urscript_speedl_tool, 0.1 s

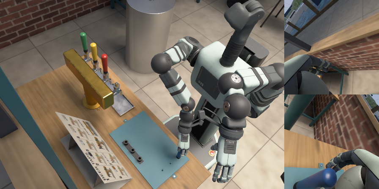R 283 1121 466, 0 100 0, -6 0 -100, 37, tips 13 15 105, 20 64 105, 5 65 105, -8 34 55. L 272 695 245, -1 100 0, 8 0 100, 81, tips 13 10 103, 18 -89 104, 3 -89 105, -11 -90 102. Base. Camera 1237, 5 81 58, 100 -7 0

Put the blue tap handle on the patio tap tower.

speedl(in_tool([0.000, 0.000, 0.000, 0.00, 0.00, 0.00]), a=5) # right
rq_move(187) # right
set_thumb([0.000, -0.017, -0.005]) # right
set_index([0.000, 0.000, 0.000]) # right
set_middle([0.000, 0.000, 0.000]) # right
set_ring([0.000, 0.000, 0.000]) # right
speedl(in_tool([0.000, 0.000, 0.000, 0.00, 0.00, 0.00]), a=5) # left
rq_move(0) # left
set_thumb([0.000, 0.000, 0.000]) # left
set_index([0.000, 0.000, 0.000]) # left
set_middle([0.000, 0.000, 0.000]) # left
set_ring([0.000, 0.000, 0.000]) # left
set_base([0.000, 0.000, 0.00])
